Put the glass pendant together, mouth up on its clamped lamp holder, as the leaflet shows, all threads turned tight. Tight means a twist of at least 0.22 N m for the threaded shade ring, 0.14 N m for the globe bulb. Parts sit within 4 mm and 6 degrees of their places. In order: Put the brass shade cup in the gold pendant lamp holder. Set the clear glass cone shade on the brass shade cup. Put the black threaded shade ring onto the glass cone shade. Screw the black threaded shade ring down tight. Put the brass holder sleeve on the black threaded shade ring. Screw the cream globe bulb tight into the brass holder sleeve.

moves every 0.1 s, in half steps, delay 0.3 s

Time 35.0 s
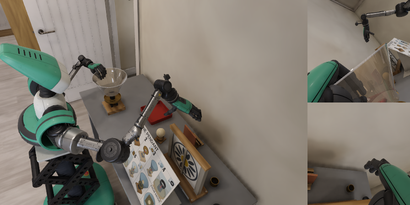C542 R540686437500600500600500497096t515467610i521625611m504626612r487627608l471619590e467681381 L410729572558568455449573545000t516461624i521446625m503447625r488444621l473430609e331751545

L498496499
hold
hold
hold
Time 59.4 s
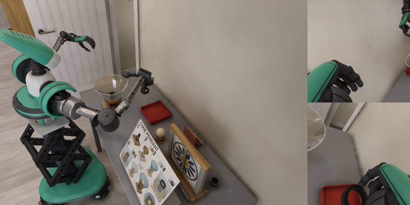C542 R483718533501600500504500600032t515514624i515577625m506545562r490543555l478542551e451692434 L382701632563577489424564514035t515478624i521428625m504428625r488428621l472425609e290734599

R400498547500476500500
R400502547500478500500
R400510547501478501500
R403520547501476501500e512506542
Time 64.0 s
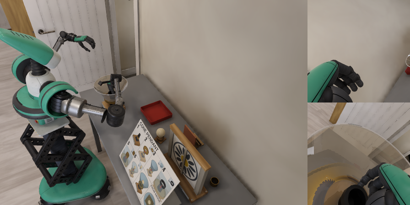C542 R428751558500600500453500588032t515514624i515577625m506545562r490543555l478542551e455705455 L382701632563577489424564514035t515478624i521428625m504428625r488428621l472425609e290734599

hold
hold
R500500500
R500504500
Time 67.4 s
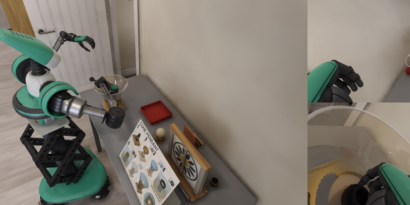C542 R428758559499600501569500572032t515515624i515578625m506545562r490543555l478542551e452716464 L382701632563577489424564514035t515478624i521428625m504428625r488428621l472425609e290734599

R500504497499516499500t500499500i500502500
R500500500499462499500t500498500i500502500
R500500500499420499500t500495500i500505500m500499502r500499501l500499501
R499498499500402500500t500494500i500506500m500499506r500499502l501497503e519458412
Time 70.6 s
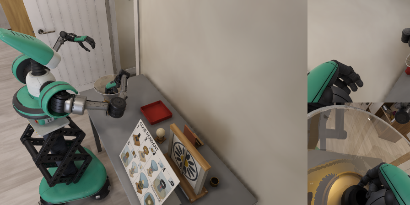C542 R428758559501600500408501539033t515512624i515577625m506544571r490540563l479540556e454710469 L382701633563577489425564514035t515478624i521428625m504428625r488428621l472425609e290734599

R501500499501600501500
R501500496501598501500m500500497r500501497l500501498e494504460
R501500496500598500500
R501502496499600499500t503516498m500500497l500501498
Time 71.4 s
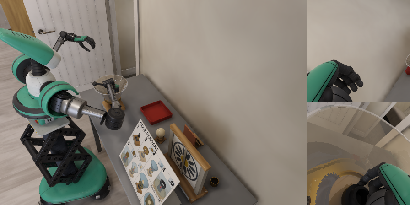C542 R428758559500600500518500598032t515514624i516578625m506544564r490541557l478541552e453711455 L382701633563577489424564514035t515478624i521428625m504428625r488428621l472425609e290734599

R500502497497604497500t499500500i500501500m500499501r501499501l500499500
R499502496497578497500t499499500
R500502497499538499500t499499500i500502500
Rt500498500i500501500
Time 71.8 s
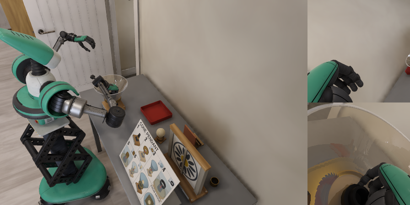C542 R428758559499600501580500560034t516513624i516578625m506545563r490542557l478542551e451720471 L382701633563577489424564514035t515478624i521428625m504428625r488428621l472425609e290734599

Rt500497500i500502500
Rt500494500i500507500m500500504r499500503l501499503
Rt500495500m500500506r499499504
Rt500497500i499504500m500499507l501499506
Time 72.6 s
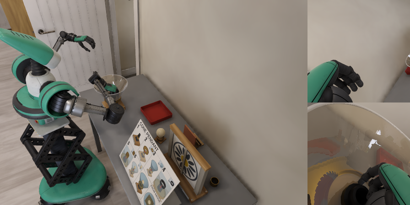C542 R428759559500600500590500544045t515506624i515588625m506543572r490540562l479539557e450721474 L382701633563577489424564514035t515478624i521428625m504428625r488428621l472425609e290734599

R499498499501396501500
R499498501503396500500e507460439
R499496501503398500500
R500496500503402503500
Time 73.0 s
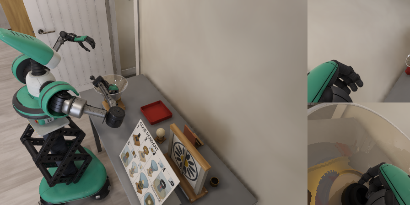C542 R428759559500600499548501588045t515506624i515588625m506543574r490540566l479539559e453713457 L382701632563577489424564514035t515478624i521428625m504428625r488428621l472425609e290734599

R500496500503402503500
R501496501503402503500
R499498501501402501500
R499498501501400501500
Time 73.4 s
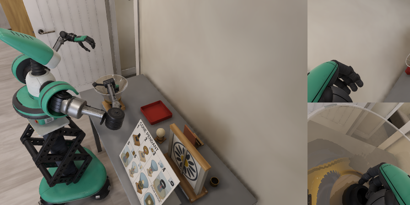C542 R428759558501600499469501595045t515506624i515588625m506543574r490540566l479539560e454708453 L382701632563577489424564514035t515478624i521428625m504428625r488428621l472425609e290734599

R497498500501398501500
R497498500503398500500
R499500499501398499500e492498591
R500500500501398499500
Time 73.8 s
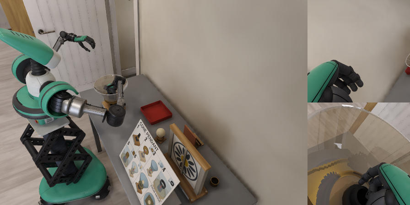C542 R428758558500600500414500551045t515506624i515588625m506543574r490540566l479539560e454711465 L382701632563577489424564514035t515478624i521428625m504428625r488428621l472425609e290734599

R500500500500398500500t500505500i500496500
R499500499499398499500i500495500
R499500499500418497500t500501500i500499500e482482567
R500500500500454497500i500495500
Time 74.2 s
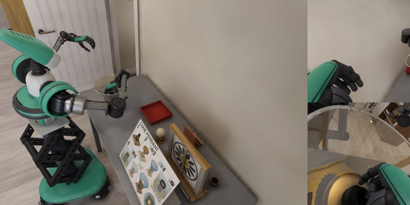C542 R427758558499600501402499480043t515507624i515587625m506543574r490540566l479539560e451711484 L382701632563577489424564514035t515478624i521428625m504428625r488428621l472425609e290734599

Ri500490500e500482511
R501500499499500499500t500504500i500497500
R501500499500526500500t501513499i501492499m500500498r500501498l500500498e510492482
R500500500500564500500t500503500i500499500m500500501r500501500l501500500
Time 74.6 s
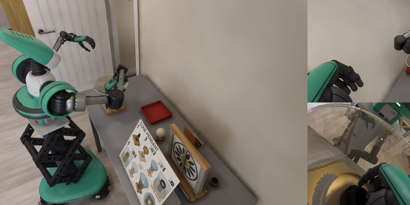C542 R427758558499600500417500444039t515508624i515582625m506543574r490540566l479539560e449707493 L382701633563577489424564514035t515478624i521428625m504428625r488428621l472425609e290734599

R500500500500592500500t500503500i500495500m500500501
R501500499500602500500t502509500i501489499m500500498r500500499l500500499
R501500499499604501500t502516499i502483497r500500497l500500497
R501500499499604501500t503517498i502483496m500500497
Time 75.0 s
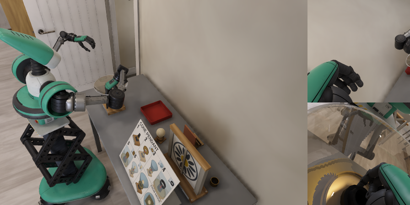C542 R427758559500600500404500471034t514511624i515577625m506543574r490541565l479539559e452708484 L382701633563577489424564514035t515478624i521428625m504428625r488428621l472425609e290734599

R501500499500604500500t503518498i502480496m500500497r500500497l501500497
R501500499500604500500m500500497r500500497
R501500499501602501500m500500497l500501498e502480426
R501500496501598501500m500500497r500500497l500500498
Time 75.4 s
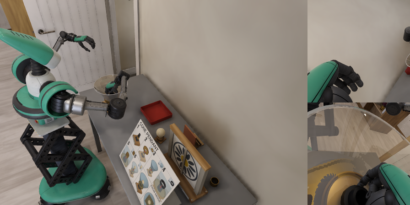C542 R428759559501600499414501551032t513513624i515576625m506543570r490541562l479539556e455709466 L382701633563577489425564514035t515478624i521428625m504428625r488428621l472425609e290734599

R501500496500596500500e495498456
R500502497500600500500t504516498i502480496m500500497r500501497l500501498e490526473
R501502496500602500500
R501502496500604500500
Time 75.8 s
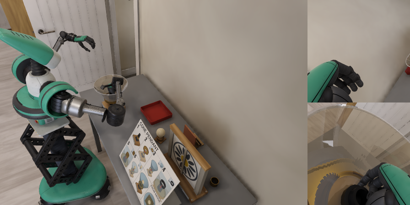C542 R428759559500600500460500592032t514514624i515577626m506543567r490540559l479540554e455706454 L382701633563577489425564514035t515478624i521428625m504428625r488428621l472425609e290734599

R500502497500604500500m500501498r499501499l500501499
R500502497500604500500
R499504496499604499500t500509499i501487498r500501499
R500504497499604499500t500502500i500498500m500499501r501500500l500499501
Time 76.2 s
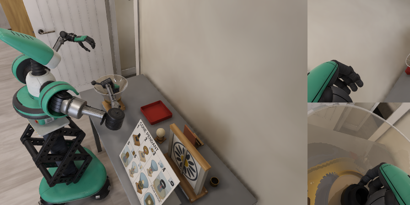C542 R428758559500600500539500592032t516514625i515577626m506544564r490542557l479541552e453713457 L382701633563577489424564514035t515478624i521428625m504428625r488428621l472425609e290734599

R499502496499588499500t499500500i500501500r501499501
R500502497499550499500t500499500i500502500
R500502500499500499500t500498500i500502500
R500500500500444500500t500497500i500502500e518472450
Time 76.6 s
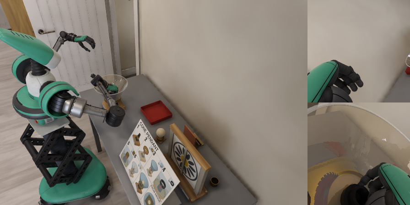C542 R428758559500600501589500545034t516513625i515579626m506544564r491542557l478541552e450721473 L382701633563577489424564514035t515478624i521428625m504428625r488428621l472425609e290734599

R499500499500404500500t500493500i500508500m500500503r500499502l501500502
R499498499500388500500t499495500i500509500m500500506r499500504l500500502
R497498500501386501500i500506500m500500506r499499503l501499505
R499498501501386501500m500500506l500499504e507458436
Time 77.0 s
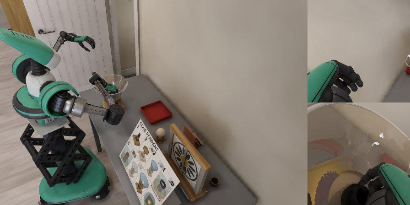C542 R428759559500600500579500561037t516510625i515582626m506543564r491541558l478540552e452718466 L382701633563577489424564514035t515478624i521428625m504428625r488428621l472425609e290734599

R499498501503390503500i500499500m500500504r500500502l500499504e508454463
R499496501503398503500r500500502l500500502
R501496501503402503500i500498500m500500502r500500502
R501496501504402501500r500500502l501500501
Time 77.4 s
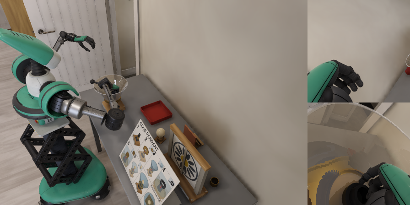C542 R428759558501600498509501600045t515506625i515589625m506543572r490540561l478539557e454709453 L382701632563577489425564514035t515478624i521428625m504428625r488428621l472425609e290734599

R499496501501398501500r500500502
R497498500501394501500r500500502
R497498500501388501500
R497500500501386501500e494502598
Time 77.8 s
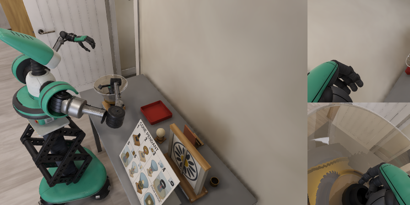C542 R428759558501600499434501575045t515506625i515587625m506543574r490540564l479539559e454709459 L382701632563577489424564514035t515478624i521428625m504428625r488428621l472425609e290734599

R497498500501384499500t500499500
R500500500501384499500t500504500i500496500e482482603
R499500499501386499500
R501498499499414499500t500509500i500491500
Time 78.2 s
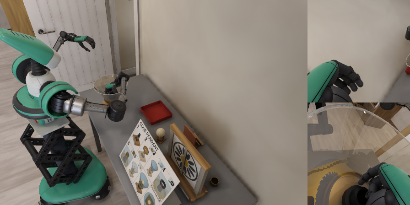C542 R427759558500600501400500504045t515506625i515587625m506543575r490540566l479539560e453710478 L382701632563577489424564514035t515478624i521428625m504428625r488428621l472425609e290734599

R501500499499454499500t500510500i500489500
Rt500499500i500499500
Rt500504500i501498500m500500498r500500499l500500499
R499500499500500497500t500511499i502491499m500500497r500500497l500500497
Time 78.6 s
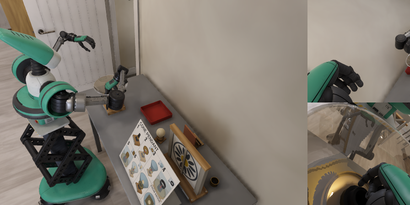C542 R428759558499600500416499446034t516511625i515578626m506543575r490540566l479539560e449708492 L382701633563577489424564514035t515478624i521428625m504428625r488428621l472425609e290734599

Rt501516498i502487498m500500497
Rt500515498m500500497r500500497l501500497
R500500500500526500500t500520497i501483497m500500497r500500497e507498482
R500500500500568500500m500500497l501501498
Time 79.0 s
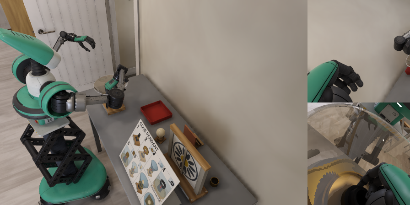C542 R428759558500600500416500445033t516512625i516576626m506543572r490540563l479539558e449707492 L382701632563577489424564514035t515478624i521428625m504428625r488428621l472425609e290734599

R500498500500596500500m500500497r500500497l500500498
R500498500499606501500m500500497l500500498e523506408
R500498500499606501500
R500498500500606500500t503519498m500500497r500501498l500501498
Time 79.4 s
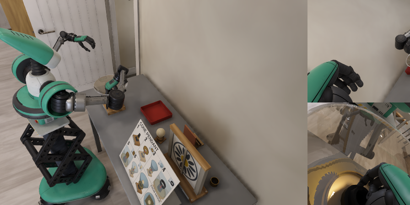C542 R428759558500600500404500474032t515513624i515576625m506543568r490540560l479540555e452709483 L382701633563577489425564514035t515478624i521428625m504428625r488428621l472425609e290734599

R500498500500606500500
R503500500500608500500e504482417
R501500499500604500500m500501499r499501499l500501499
R501500499501598499500
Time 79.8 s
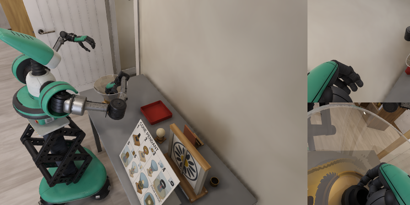C542 R428759559500600499412501548032t514513624i515577625m506543565r490540558l479540552e455708464 L382701633563577489425564514035t515478624i521428625m504428625r488428621l472425609e290734599

R501500499500594500500e493510465
R501502499500596500500t503517497m500501499r500502499e489536483
R501502499499600499500
R503502497499604499500
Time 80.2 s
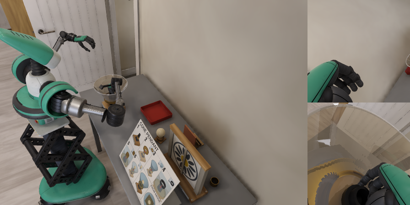C542 R428759559500600500467500594032t515514625i515578626m506544563r490541556l478541551e454706453 L382701633563577489425564514035t515478624i521428625m504428625r488428621l472425609e290734599

R503502497499606499500
R503502497497608497500
R500502497497608497500t500511499i501488498e487536593
R501504496497608497500t500503500i500497500
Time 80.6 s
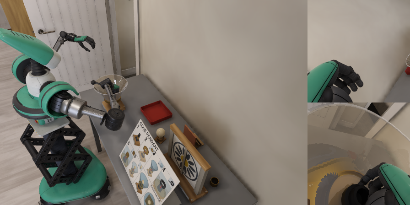C542 R428759559499600501538500593032t516515624i515578626m506545563r490543556l478541551e453714457 L382701633563577489424564514035t515478624i521428625m504428625r488428621l472425609e290734599

R501502496496596499500t499500500i500501500
R500502497496556499500t500499500i500502500
R501502499499506499500t500498500i500502500
R501502499499450499500i500502500e521474456
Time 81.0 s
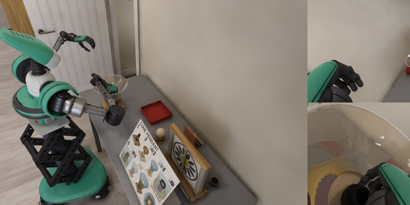C542 R428759559499600501594500534034t516513625i515579626m506545563r490543556l478541551e449722476 L382701633563577489424564514035t515478624i521428625m504428625r488428621l472425609e290734599

R500500500499408499500t500494500i500507500m500499503r500499502l500499501
R500500500500390500500t499494500i500509500m500499507r500497503l501497503
R499500499500386500500i500508500m500498507r500498506l501498505
R497498500500386500500m500500506r500499504l500499503e511456421
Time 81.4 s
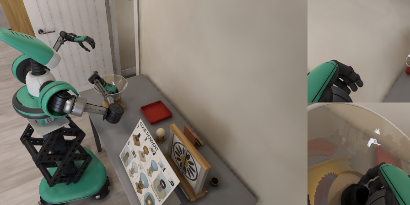C542 R428759559500600500582500557039t516510625i515583625m506545563r490542556l478541551e451718470 L382701632563577489425564514035t515478624i521428625m504428625r488428621l472425609e290734599

R499498501501388501500m500500505l500500502
R499498501501394501500i501499500r500500502l500500502e507462470
R501498501504402501500t500501500i501497500
R501496501504404501500i500497500m500500501r500500502l501500502
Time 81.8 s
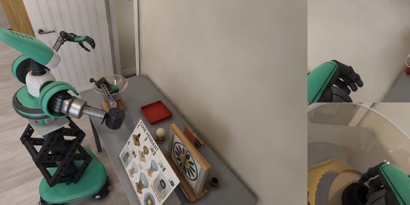C542 R428759559500600499516501599047t515505625i515591625m506543572r490540561l478539556e454710454 L382701632563577489425564514035t515478624i521428625m504428625r488428621l472425609e290734599

R501498501501402501500r500500502l501500502
R499498501501398501500r500500502
R499498501501394501500i500499500r500500502
R499498499501390501500e498506585
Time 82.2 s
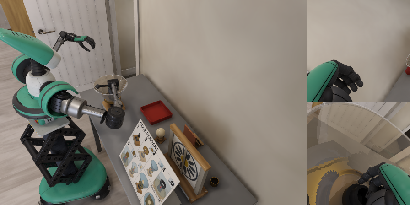C542 R428759558500600500456500590045t515506625i515588625m506543574r490540564l479539558e454707456 L382701632563577489424564514035t515478624i521428625m504428625r488428621l472425609e290734599

R499498499501388499500
R499498499501386499500t500504500i500496500
R497500500501386499500
R500500500500410500500t500508500i500491500e482488581
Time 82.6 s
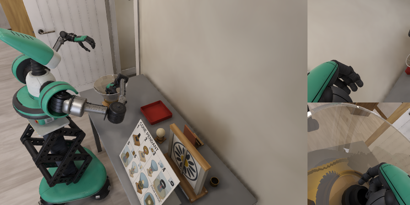C542 R428759558500600500406500534044t515506625i515587625m506543574r490540566l479539559e454709472 L382701632563577489424564514035t515478624i521428625m504428625r488428621l472425609e290734599

R500500500499452499500t500510500i500489500
Rt499500500i500499500
R499500499499500499500t499505500i500497500m500500499r500500499l500501499
R499500499499528499500t499512499i501491499m500500497r500500497l500500497
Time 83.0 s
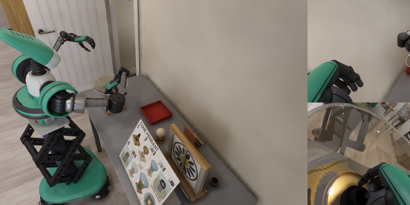C542 R428759558499600500407499464034t516512625i515578626m506543574r490540566l479539559e451708488 L382701633563577489424564514035t515478624i521428625m504428625r488428621l472425609e290734599

R500500500499570499500t500516498i501487498l501500497
R500500500500600500500t501515498m500500497r500500497l501501497
R501500499500610500500t502520497i501483497m500500497r500500497l501501498e518502399
R501498499500612500500m500500497r500500497l500500498
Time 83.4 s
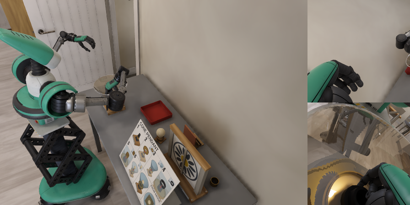C542 R428759558500600500403500476033t515512625i515577625m506543572r490540564l479539557e452709483 L382701633563577489424564514035t515478624i521428625m504428625r488428621l472425609e290734599

R500498500500612500500t503519497m500500497r500500497l500500498
R500500500500608500500m500500497l500500498
R501500499500602500500m500500497r500501497l500501498
R501500499500596500500
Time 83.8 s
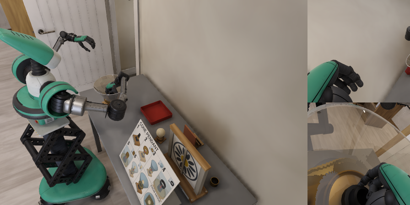C542 R428759559500600499415501552032t514514624i515577625m507543568r490540560l479540554e455709463 L382701632563577489425564514035t515478624i521428625m504428625r488428621l472425609e290734599

R501500499500594500500m500501498l500501499e493512470
R500502497499596499500m500501498r499501499l500501499
R501502499499604499500
R501502499499610499500
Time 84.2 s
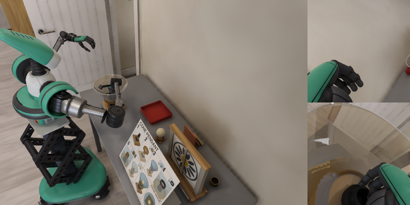C542 R428759559499600500479500598032t515514624i514578625m507544565r490541557l479541552e454708453 L382701633563577489425564514035t515478624i521428625m504428625r488428621l472425609e290734599

R503502497499612499500t502517498m500501499r500502499
R503502497497614497500t501514498i502484497r500501499
R503504497497614497500t500506499i501493499m500499500
R501504496496610499500t499500500i499501500m500499501r500499501
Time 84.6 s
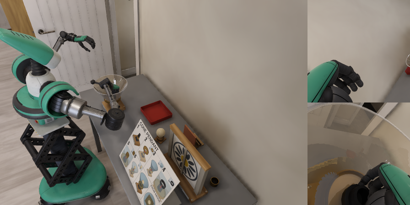C542 R428759559499600501553500585032t515515624i514578625m507545563r490542556l478542551e453715459 L382701632563577489424564514035t515478624i521428625m504428625r488428621l472425609e290734599

R501502496496576499500t499500500i499502500
R500502497496534499500t499499500i499502500
Rt500498500i500502500
Rt501496500i500505500l500500501
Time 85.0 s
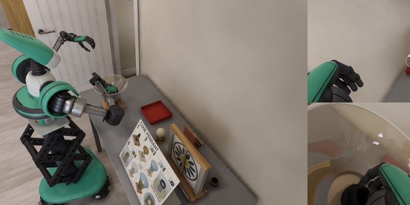C542 R428759559499600502594500533034t515513624i515579625m507544563r490542556l478542551e448724477 L382701633563577489424564514035t515478624i521428625m504428625r488428621l472425609e290734599

Rt500494500i500509500m500499505r500498503l501498503
Rt500495500i500509500m500499507r500499506l501498505
Ri501507500m500499507l500499503
R501502499500470500500m500500505r500500503l500500502
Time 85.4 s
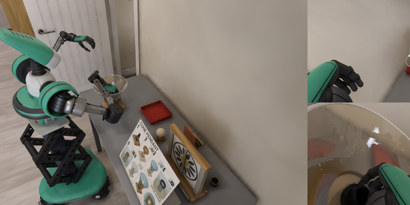C542 R428759559500600501597500526039t515510624i514583625m507544564r490542557l478541552e447724478 L382701632563577489424564514035t515478624i521428625m504428625r488428621l472425609e290734599

R500502500500426500500m500501504r500500502l500500502e526466431
R500500500500396500500t500503500i500497500r500500503l501499504
R500500500500388500500t500510500i500490501m500500501r500500501l501500502
R499500499501386501500t501516499i501484500m500500497r500501498l500501498
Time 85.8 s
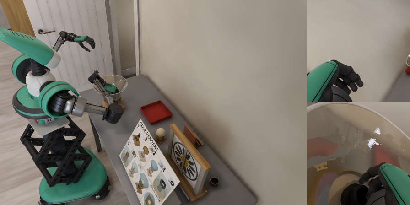C542 R428759559500600500592500540047t515506624i515591625m507543572r490540563l478540556e450721472 L382701633563577489425564514035t515478624i521428625m504428625r488428621l472425609e290734599

R497500500501386501500t500497500i500499500m500500501r500500501l500500501e509456431
R499500501501392501500t499492500i500505500
R497500503501398501500t499490500i501506500l500500502e507466482
R499498501501402501500t500496500i501504500l500500501
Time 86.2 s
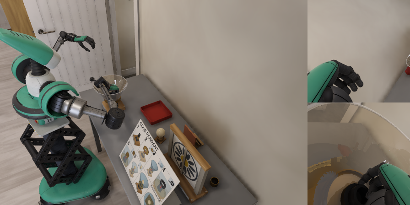C542 R428759558501600499526500597034t516514624i514582625m507543572r490541564l479540557e453712455 L382701632563577489425564514035t515478624i521428625m504428625r488428621l472425609e290734599

R500498500501402501500t500499500
R499498501501400501500t500501500i500499500
R499498501501396501500m499500501
R499498501501392501500
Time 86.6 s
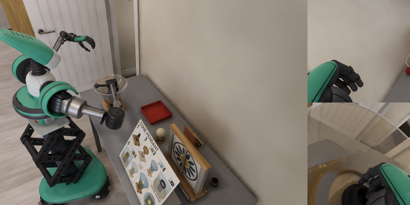C542 R428759559501600499464501593046t515505624i515589625m507543574r490540566l478539560e454708455 L382701632563577489424564514035t515478624i521428625m504428625r488428621l472425609e290734599

R499498499501388501500e496506592
R499500499500388500500t500503500i500497500
R499500499500388500500t500502500
R499500499500398500500t500507500i500493500m501500498r500500498l501500498
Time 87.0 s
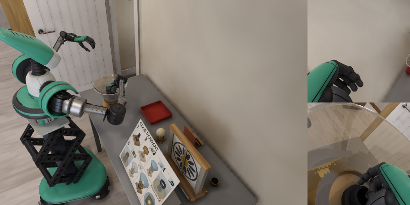C542 R428759559500600500410500543044t515506624i515587625m506543575r490540566l478539560e454710470 L382701632563577489424564514035t515478624i521428625m504428625r488428621l472425609e290734599

R499498499500436497500t500504500i500496500m501500500r500500501l501500500e486488557
R500498500500474497500t500508500i500492500r500500501
Rt500498500i500495500r500500501l500500501
R499502499499512499500i500495500
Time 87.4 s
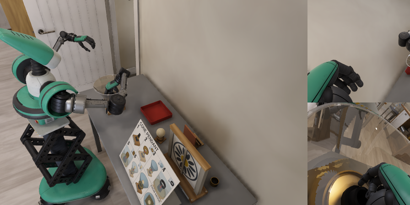C542 R427759558499600500405499470038t515510624i515582625m506544574r490540565l479539559e451710487 L382701633563577489424564514035t515478624i521428625m504428625r488428621l472425609e290734599

R500500500499552499500t500503500
R501500501500590500500t500511499i501491498m500500498r500500498l500500498
R503500500500608500500t501518498i501485497m500500497r500500497e519502401
R503498497500612500500t501518498i501483497m500500497r500500497l501500497
